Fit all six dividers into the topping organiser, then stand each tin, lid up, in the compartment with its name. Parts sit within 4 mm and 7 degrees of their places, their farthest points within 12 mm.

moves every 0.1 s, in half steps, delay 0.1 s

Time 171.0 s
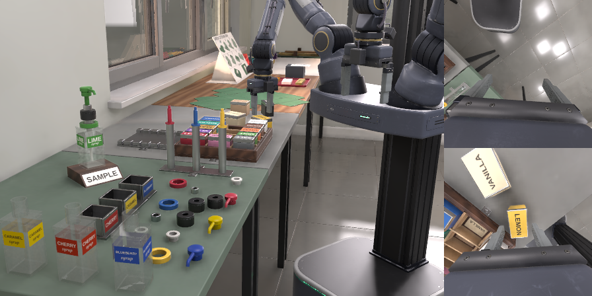C517 R537610702500600500582500557059e556492750 L590565555500600500558500418110e652465577

R503524500
hold
hold
R503498500500500500480
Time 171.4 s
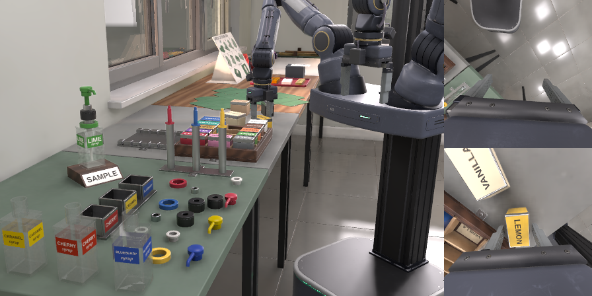C517 R537617702500600500582500557059e552500752 L589565555500600500558500418110e652465577

hold
R502500501
hold
hold
hold
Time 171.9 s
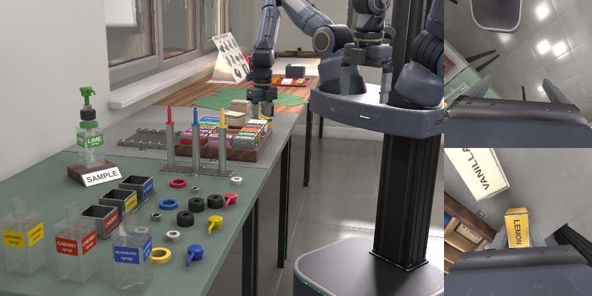C517 R537617702500600500582500557045e552500752 L589565555500600500558500418110e652465577

hold
hold
R503474500
R501448498
R501418498
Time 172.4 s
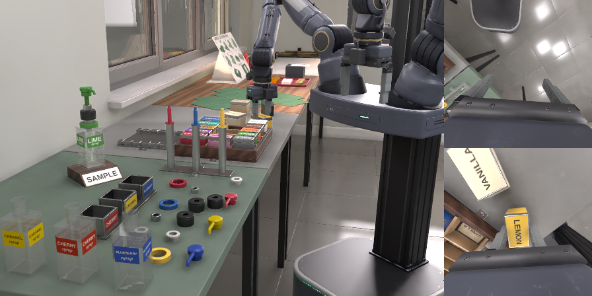C517 R537614702500600500582500557045e553498752 L589565555500600500558500418110e652465577

R498406493500506500500e569410458
R484410472500534500500
R470428451500566500500
R461454436500586500500
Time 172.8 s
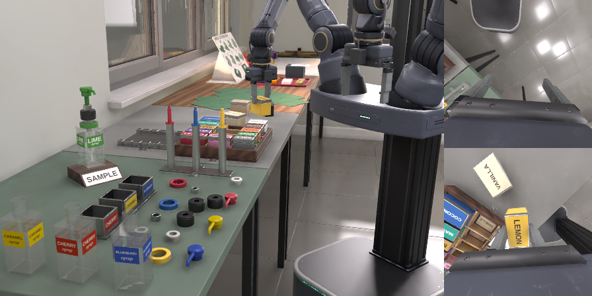C517 R535596698500600500590500543045e565481743 L590565555500600500558500418110e652465577

R461478436500590500500
R464492439497590500500e446522478
R466496443499590502500e448522479
R468496444500592500500
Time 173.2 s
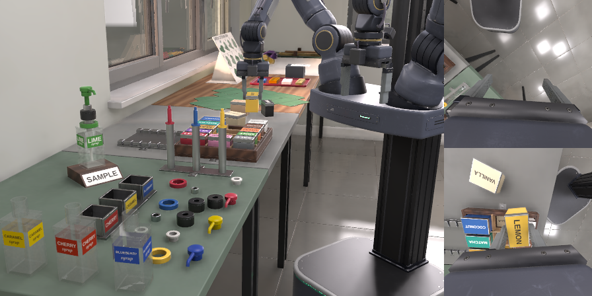C517 R527592685500600500598500481045e558480736 L589565555500600500558500418110e652465577

R468496447500590500500
R467498446499592502500
R468498444499592502500e457516464
R466498443499590502500
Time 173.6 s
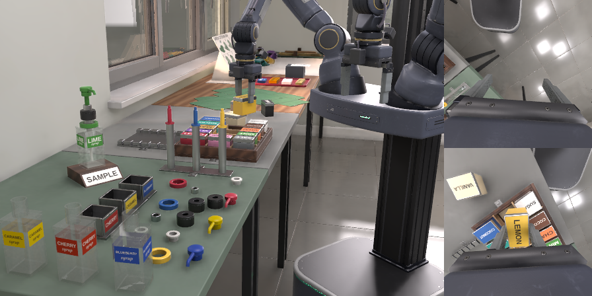C517 R520592674500600500566500425045e548483729 L589565555500600500558500418110e652465577

R465498442500590500500
R461500436498590499500
R460506431497590500500e454526446
R461522433499574502500
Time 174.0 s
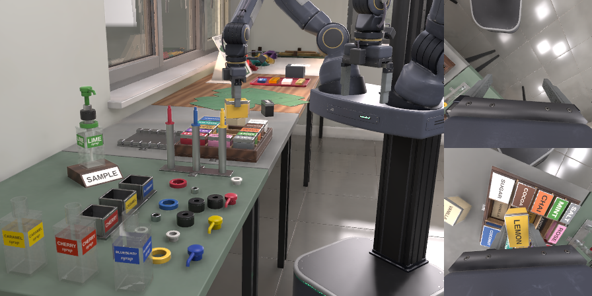C517 R512592661501600500507500400045e539486720 L589565555500600500558500418110e652465578

R467538446500552500500
R480544467500530500500
R494540488
R502524501
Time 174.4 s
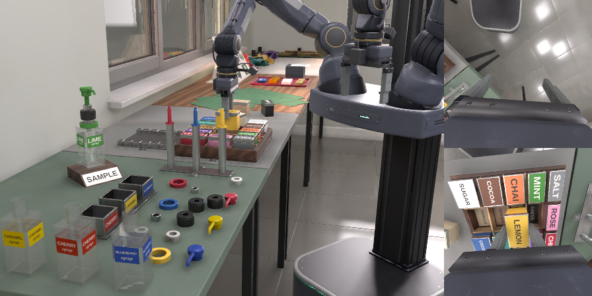C517 R506601651501600500475501403045e529494710 L589565554500600500558500418110e652464577

R503508502
hold
hold
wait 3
R502506501
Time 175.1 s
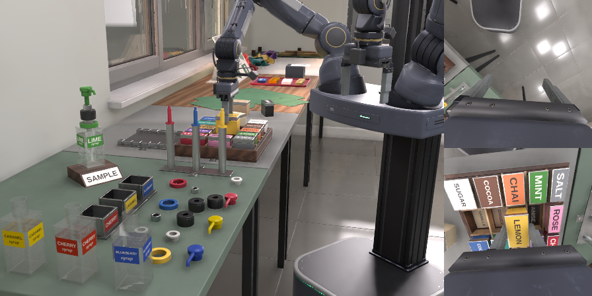C517 R506603652500600500475500403045e528495709 L589565555500600500558500418110e652464577

R502516501
R502526501
R502530501
R502532501e485524496
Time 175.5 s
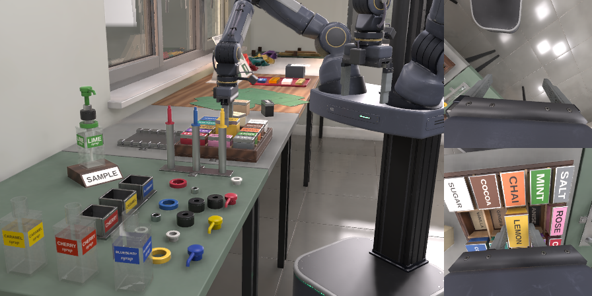C517 R506607652500600500475500403045e527497708 L589565555500600500558500418110e652464577

R502530501e485524496
R502524501e488520496
R503518500500500500512
R503510500
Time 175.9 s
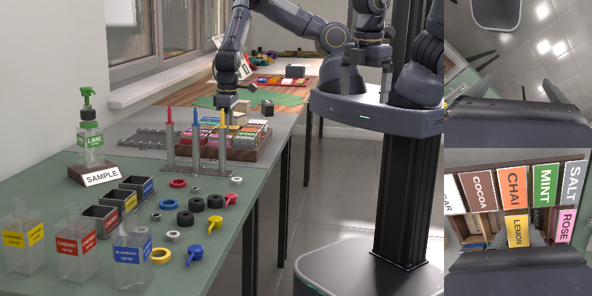C517 R506613652500600500475500403045e524501707 L589565555500600500558500418110e652464577

hold
hold
hold
hold
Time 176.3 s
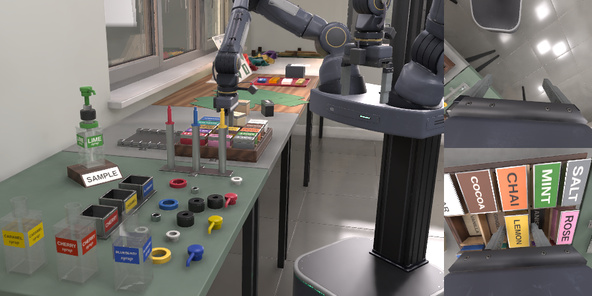C517 R506614652500600500475500403057e524502707 L589565555500600500558500418110e652464577

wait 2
R502474501
R502448507499502502515
R506432535499506502500
R508438570500510500500
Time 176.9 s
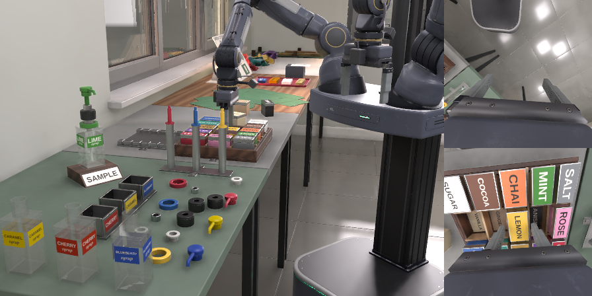C517 R506608653500600500474500403057e526499708 L589565555500600500558500418110e652464577

R510458607501516498500e558452571
R511482631501522498500e560460575
R514494644500526500500e564464571
R514498641500526500500e564466558
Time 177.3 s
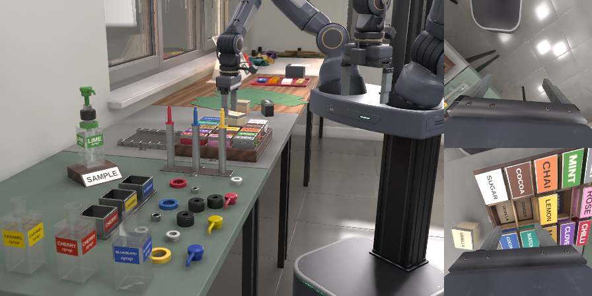C517 R508601675500600500462500408072e537489721 L590565555500600500558500418110e652465578

R515500642500526500500e562472551
R515500639500526500500e558478546
R513504622502522501500e546486536
R511510603503516500500
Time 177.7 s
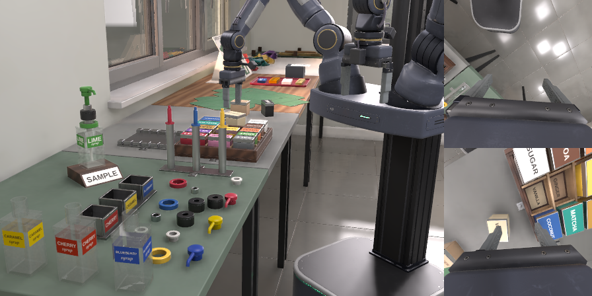C517 R510601704500600499445499416072e550482733 L589565555500600500558500418110e652464577

R508518570
R504522547
R504518521500500500500
R502506507
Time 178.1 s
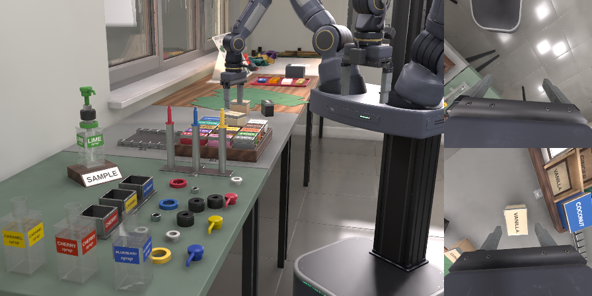C517 R512605717500600500442500419072e554483737 L589565555500600500558500418110e652465577

hold
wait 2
R503500500
hold
hold
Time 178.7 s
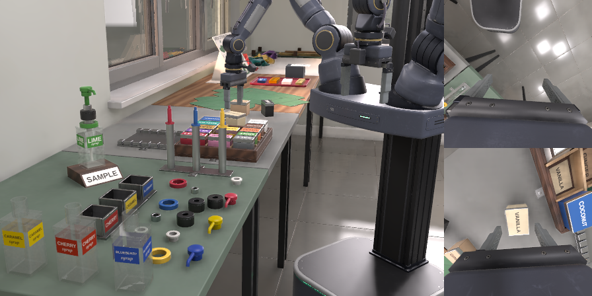C517 R512605718500600500441500419072e554484738 L589565555500600500558500418110e652465577

hold
R503524500
R503550500
R503556500
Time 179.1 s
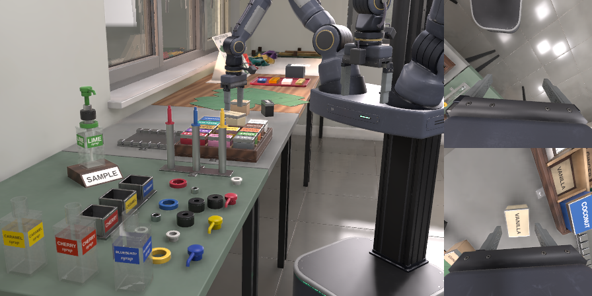C517 R512609718500600500441500419072e553485738 L590565555500600500558500418110e652465577

R502542501
R502524501
hold
hold
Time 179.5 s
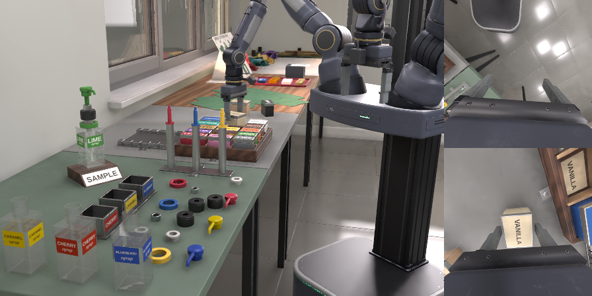C517 R512617718500600500441500419072e546491739 L589565555500600500558500418110e652465577

R503498500499500502480
hold
hold
hold
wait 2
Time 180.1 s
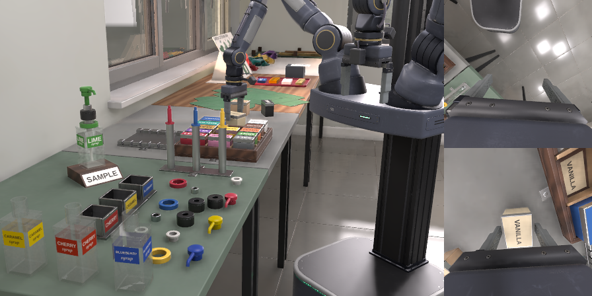C517 R512617718500600500441500419072e547491739 L589565555500600500558500418110e652465577

hold
hold
hold
hold
R502474501
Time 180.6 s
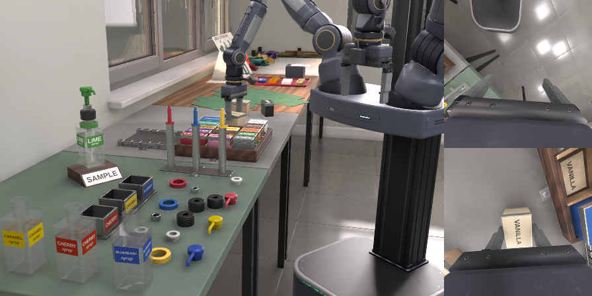C517 R512617718500600500441500419057e547491739 L589565555500600500558500418110e652465577

R500444500e535466497
R501412496e555446492
R504394482500496500500e562438480
R505404442500482500500e543448468
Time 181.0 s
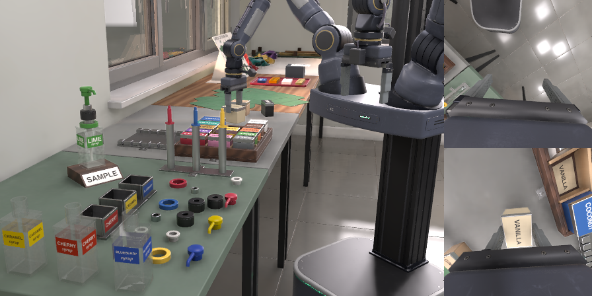C517 R512607718500600500441500419057e553485738 L589565555500600500558500418110e652465577

R506428398500468500500e516468464
R508466371500460500500e479496468
R508492364500458500500e451516472
R509518382500466500500e434532474
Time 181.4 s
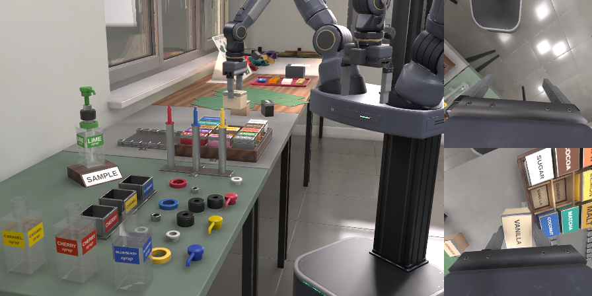C517 R513593700500600500458500409057e557477732 L589565555500600500558500418110e652465577

R508534409500478500500e433540475
R505546448
R503544480499496502500
R502528497
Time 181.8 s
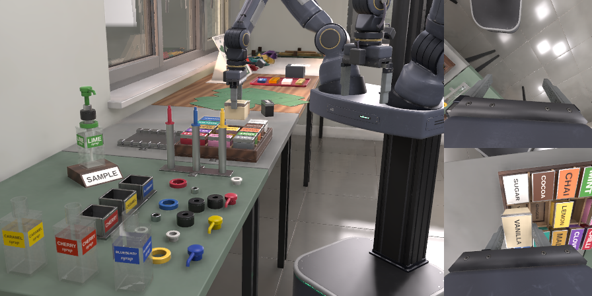C517 R514599681500600501474501403057e544485727 L589565555500600500558500418110e652465577

R502512501
hold
hold
hold
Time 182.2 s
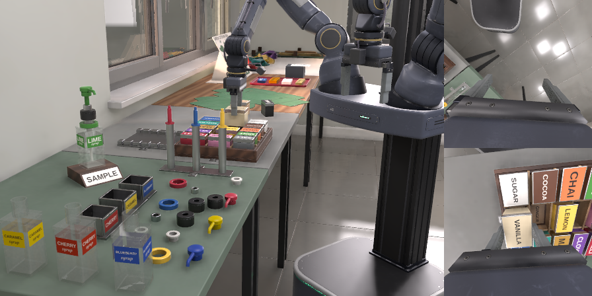C517 R513603680500600500475500403057e541487726 L589565555500600500558500418110e652465578

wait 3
R502504501
R503514500
R503524500
R501528498
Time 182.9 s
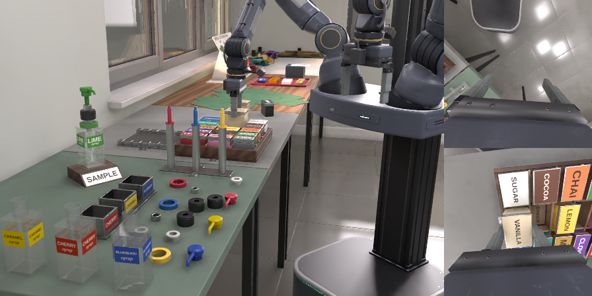C517 R514606680500600500475500403057e540488726 L589565555500600500558500418110e652465577

R502530501
R503530500
R502524501500500500500
R503518500498500499512
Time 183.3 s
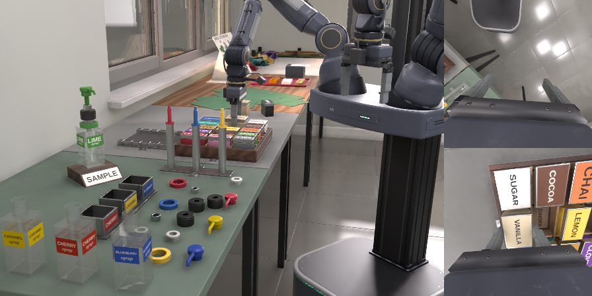C517 R514612680500600500475500403057e536492725 L589565555500600500558500418110e652465577

R502510501
hold
hold
hold
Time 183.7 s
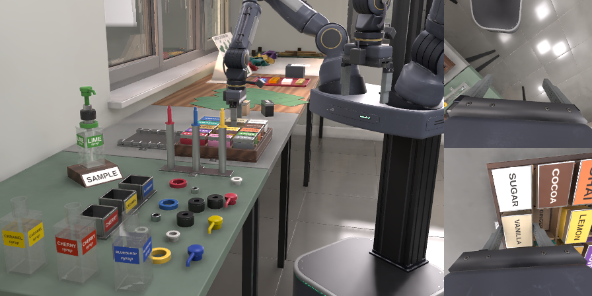C517 R514614680500600499475499403069e535494725 L590565555500600500558500418110e652465577

hold
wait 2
R503472500
R502448507502500501496e531468512
R503434535e555456528
